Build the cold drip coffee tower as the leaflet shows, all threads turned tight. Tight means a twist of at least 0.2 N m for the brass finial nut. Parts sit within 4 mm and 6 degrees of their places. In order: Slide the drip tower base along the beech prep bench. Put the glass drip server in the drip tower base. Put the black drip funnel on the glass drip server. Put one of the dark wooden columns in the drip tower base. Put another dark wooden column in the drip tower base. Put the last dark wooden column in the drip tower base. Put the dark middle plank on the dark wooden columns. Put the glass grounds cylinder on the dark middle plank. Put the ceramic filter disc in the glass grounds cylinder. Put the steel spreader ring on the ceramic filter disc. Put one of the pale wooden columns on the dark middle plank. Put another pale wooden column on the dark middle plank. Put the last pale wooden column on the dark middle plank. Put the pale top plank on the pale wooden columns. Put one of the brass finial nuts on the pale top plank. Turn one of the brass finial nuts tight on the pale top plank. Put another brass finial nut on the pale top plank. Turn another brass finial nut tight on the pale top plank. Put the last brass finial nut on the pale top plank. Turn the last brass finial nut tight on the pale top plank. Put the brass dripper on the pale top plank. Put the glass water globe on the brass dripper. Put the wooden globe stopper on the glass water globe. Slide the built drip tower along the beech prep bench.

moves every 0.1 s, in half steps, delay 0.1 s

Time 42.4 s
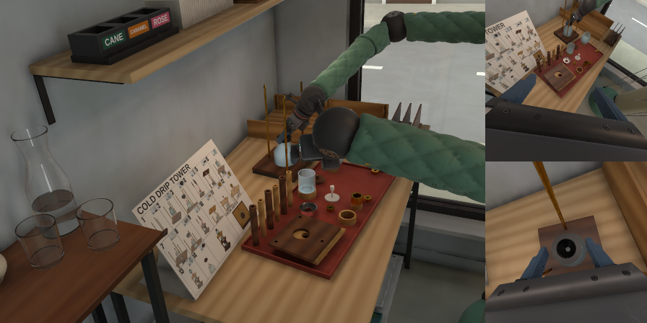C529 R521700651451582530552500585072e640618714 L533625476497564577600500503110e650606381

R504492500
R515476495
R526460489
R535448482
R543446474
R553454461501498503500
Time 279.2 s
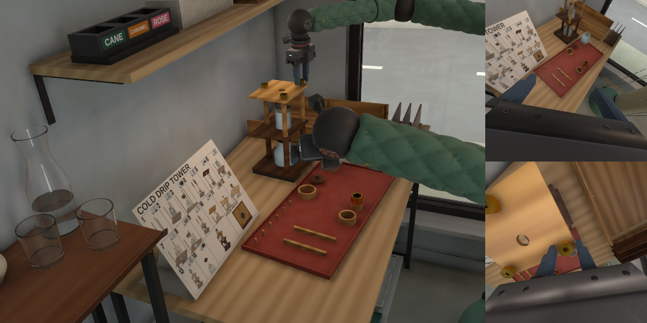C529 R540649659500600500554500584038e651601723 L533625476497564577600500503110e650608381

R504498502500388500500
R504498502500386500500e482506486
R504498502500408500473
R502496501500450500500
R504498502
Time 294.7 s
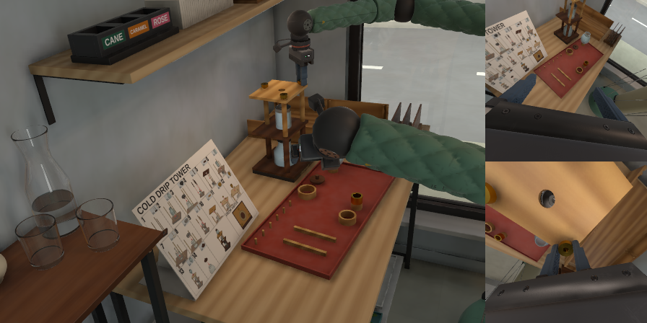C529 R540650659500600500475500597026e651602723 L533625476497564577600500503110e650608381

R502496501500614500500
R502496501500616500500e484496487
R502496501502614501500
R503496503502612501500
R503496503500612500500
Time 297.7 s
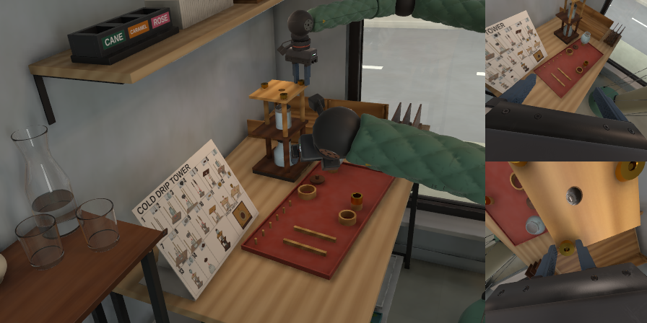C529 R541650659500600500427500568037e651596723 L533625475497564577600500503110e650608381

hold
hold
hold
hold
R502496501500454500500
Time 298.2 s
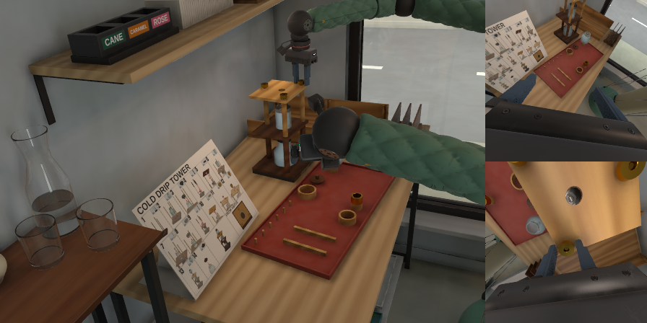C529 R540650659500600500427500568037e651596723 L533625476497564577600500503110e650608381

R502496501500408500500
R504498502500386500500e484508487
R504498502499384502500
R504496502499384502500
R504498502500384500500
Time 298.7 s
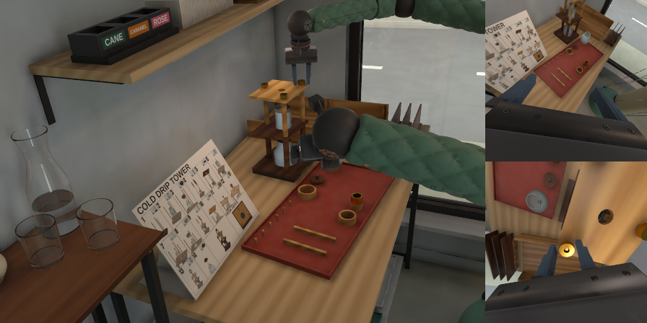C529 R540650659500600500402500480037e651598723 L533625475497564577600500503110e650608381

R504498502500384500500e482504486
R501496503500384500500
R501496503499384502500
R504498502500384500500
R504498502500386500500
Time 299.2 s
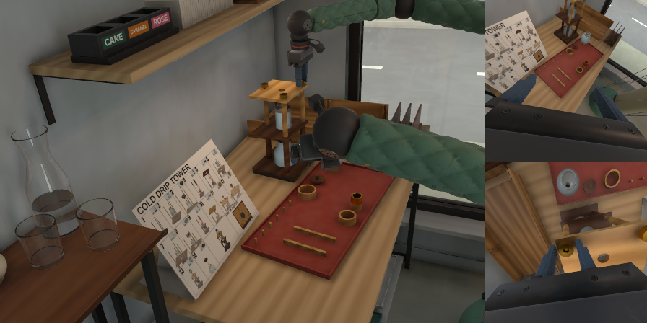C529 R540650659500600500468500405037e651599723 L533625475497564577600500503110e650608381

R504498502500386500500e486504488
R504498502499384502500 Le483496510
R504496502499384502500
R504496502500386500500
R503500503500386500500
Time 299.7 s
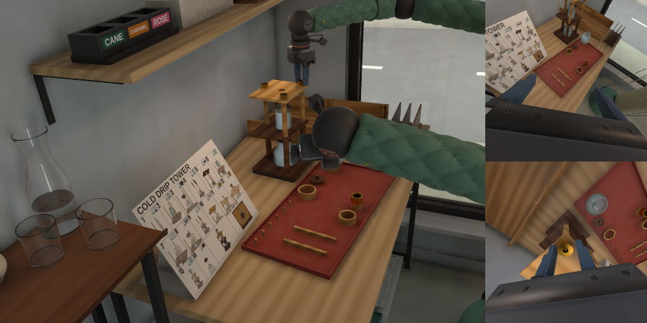C529 R541650659500600500566500425037e651599723 L533625475497564577600500503110e650607381

R501498503500384500500
R502498501500382500500
R502496501500382500500
R504496502500382500500e484502487
R504496502500386500500
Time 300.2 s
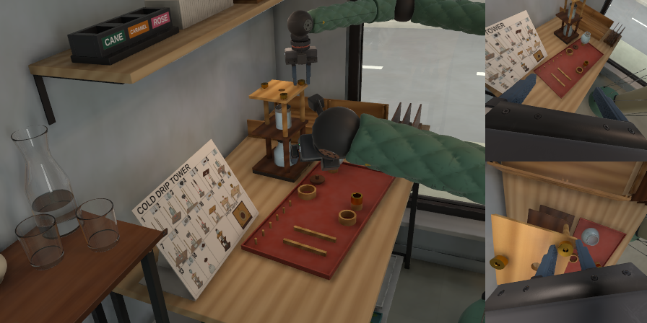C529 R540650659500600500598500519037e651601723 L533625476497564577600500503110e650607381

R504496502500384500500
R503498503500388500473
R503498503500426500500
hold
hold
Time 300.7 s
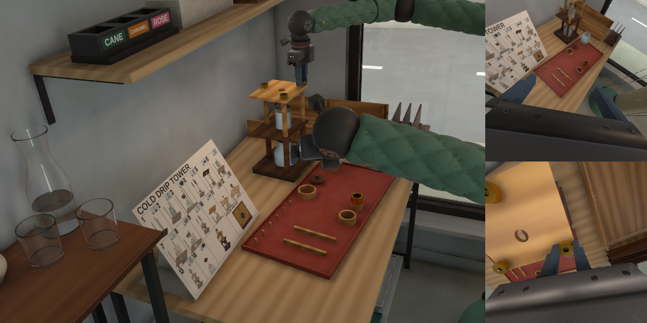C529 R540650659500600500559500581026e651602723 L533625475497564577600500503110e650607381

hold
hold
R504498502500544500500
R504498502500590500500e484500487
R504498502500612500500
R504498502500614500500
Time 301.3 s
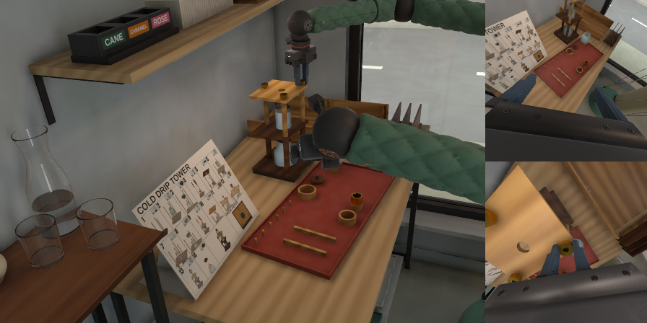C529 R540650659500600500591500542026e651601723 L533625475497564577600500503110e650607381

R504498502500614500500e486500488
R506498502500614500500
R506498502500610500500
R506498502500614500500
R506498502500612500500e486496488
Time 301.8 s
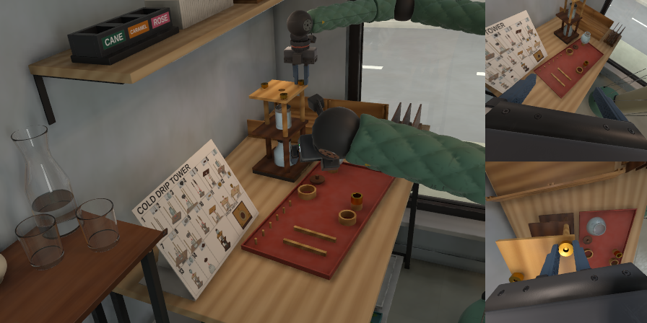C529 R540650659500600500589500453026e651601723 L533625475497564577600500503110e650607381

R506498502500614500500
R506498502500612500500
R506498500500612500500
R506498500500604500500
R506498500500580500500
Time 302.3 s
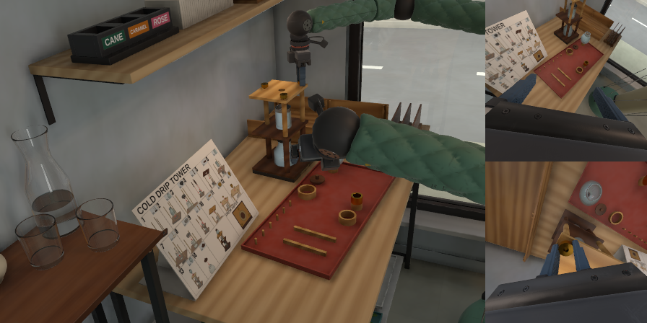C529 R540650659500600500498500400026e651600723 L533625476497564577600500503110e650607381

R506498500500560500500e486498488
R506498500500554500500
R506498500500552500500
R506498500500552500500
R506498500500548500500
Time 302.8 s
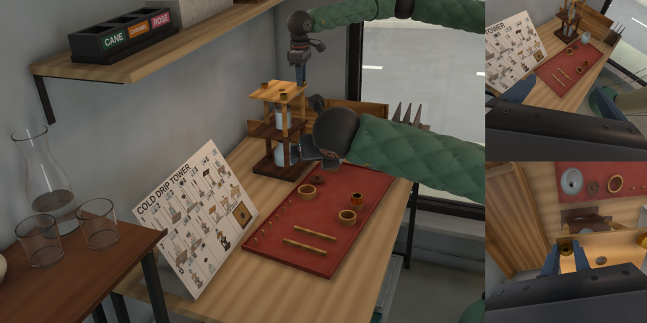C529 R540650659500600500451500413026e651599723 L533625476497564577600500503110e650607381

R506498500498536499500
R504498502500486500500
hold
hold
hold
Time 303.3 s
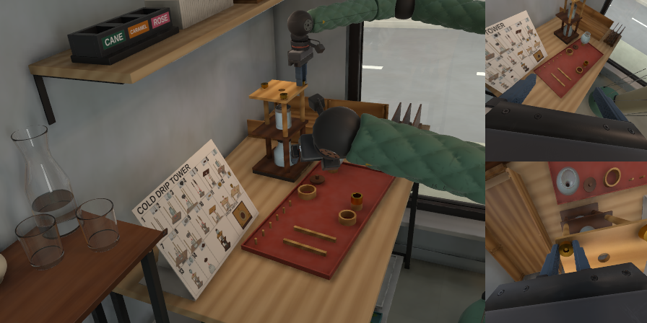C529 R540650659500600500449500414025e651599723 L533625475497564577600500503110e650607381

hold
R501498503500500500515
hold
hold
hold
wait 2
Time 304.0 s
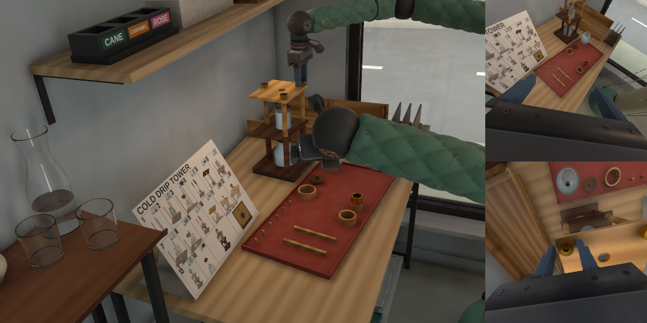C529 R540650660500600500449500414040e651599723 L533625476497564577600500503110e650607381

R504486502
R504464502
R506452496500496500500
R511456485498490499500
R520472467498482499500
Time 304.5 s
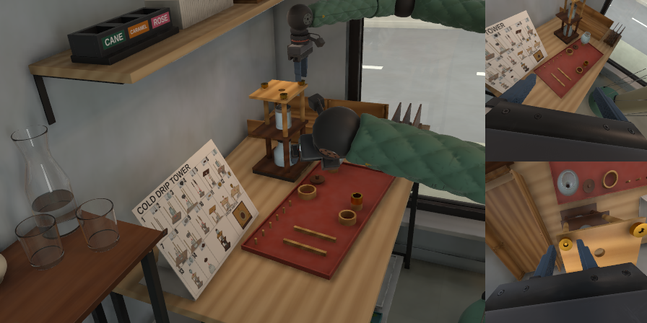C529 R541643658500600500452500412040e651596723 L533625475497564577600500503110e650607381

R531496446497474497500
R539518425498464495516
R544534414499456493500e465514470
R545542411497448490500
R545548411497442490500
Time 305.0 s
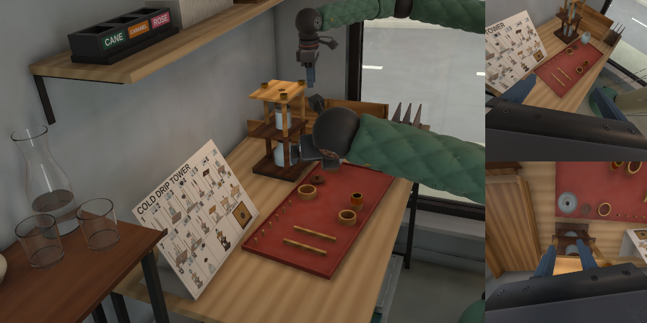C529 R550648639505600500484500401040e646598719 L533625475497564577600500503110e650607381

R543550416499442491500
R540552423499442491500
R537552425499442491500
R536554428502442490500
R533554431504442491500
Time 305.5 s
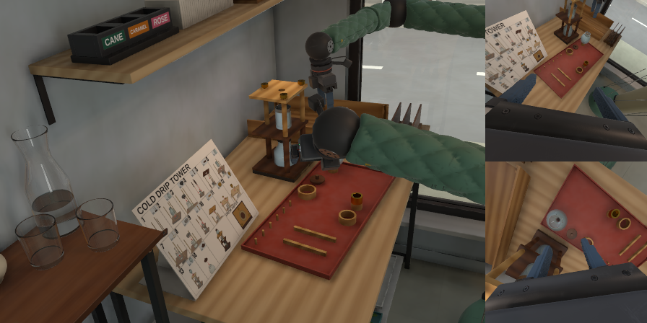C529 R559662618513599505536500407056e637605710 L533625476497564577600500503110e650607381

R530556432504440491500e453522446
R529560434505440493500
R525558439507444494500
R528564438507442494500
R524562436507442494500
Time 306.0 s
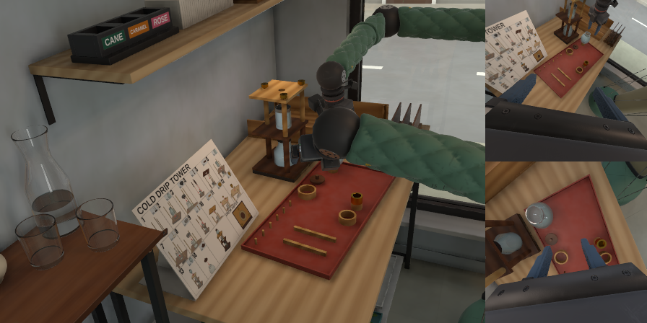C529 R565677602514598517576500435056e628608700 L533625475497564577600500503110e650606381

R522564436506442496500
R522568431508442497500
R523572427508442497500
R521572427507446499500
R521568429506450500500
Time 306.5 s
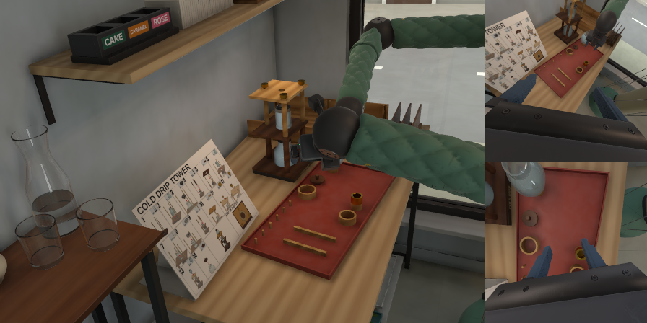C529 R571695584506596529598499482056e618615683 L533625475497564577600500503110e650606381

R523566429506454500500
R521554439506464502500
R515538454504476502500
R511524472502486501500
R506508490
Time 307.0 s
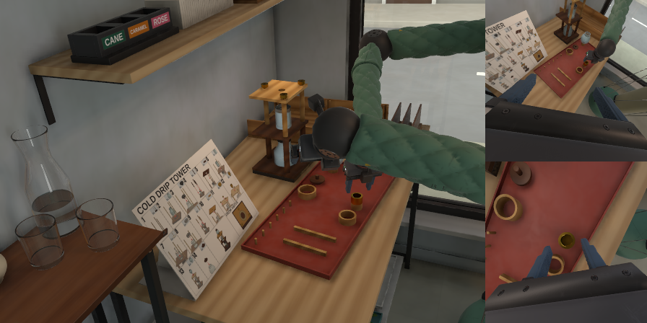C529 R575711567495594534599499515056e610622666 L533625475497564577600500503110e650606381

hold
hold
hold
hold
hold
hold
